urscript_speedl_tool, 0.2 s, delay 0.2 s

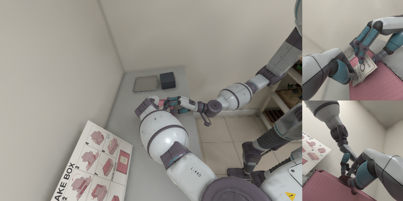R -10 635 561, -90 40 15, -40 -91 9, 18, tips 21 36 153, 30 75 155, 6 75 154. L -91 652 569, -12 97 21, -10 20 -97, 0, tips 20 -52 153, 25 -67 156, 8 -54 89. Base. Camera 1549, -12 69 71, 99 17 0

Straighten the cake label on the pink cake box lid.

speedl(in_tool([0.000, 0.002, 0.003, 0.00, 0.00, 0.00]), a=5) # right
rq_move(220) # right
set_thumb([0.000, 0.000, 0.000]) # right
set_index([0.000, 0.000, 0.000]) # right
set_middle([0.000, 0.000, 0.000]) # right
speedl(in_tool([0.001, 0.002, 0.000, 0.00, 0.00, 0.00]), a=5) # left
rq_move(255) # left
set_thumb([0.000, 0.000, 0.000]) # left
set_index([0.000, 0.000, 0.000]) # left
set_middle([0.000, 0.000, 0.000]) # left
set_base([0.000, 0.000, 0.00])
